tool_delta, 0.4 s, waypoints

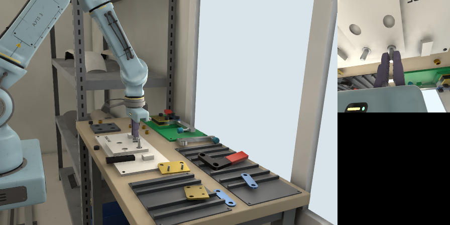R -105 309 975, 1 100 1, -42 -1 91, 9. Base. Camera 352, 1 24 97, 100 -3 0

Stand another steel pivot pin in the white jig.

R500500508500500500491 B500500500
